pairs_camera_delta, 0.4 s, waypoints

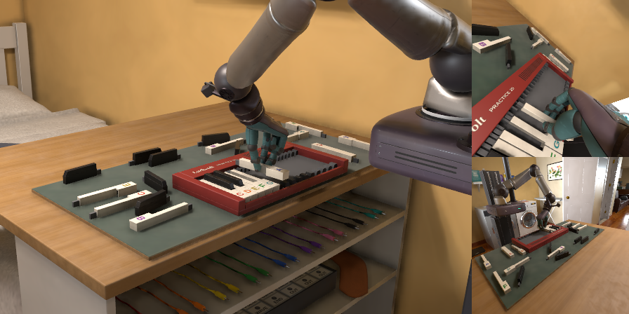R 57 16 1290, -3 95 32, 70 -21 69, 7, tips 15 35 125, 24 57 126, 6 58 125, -10 43 56, -22 42 51. Base. Camera 496, 3 -95 -32

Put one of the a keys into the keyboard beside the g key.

position x=-2 y=+2 z=+3 rotation rx=-1.2 ry=+2.0 rz=+0.9 grip=-7 thumb thumb_x=+2 thumb_y=+15 thumb_z=-5 index index_x=-1 index_y=-8 index_z=-2 middle middle_x=+0 middle_y=-6 middle_z=-3 ring ring_x=+0 ring_y=+0 ring_z=+0 little little_x=+1 little_y=-1 little_z=+0 | base forward=+0 left=+0 turn_left=+0.0
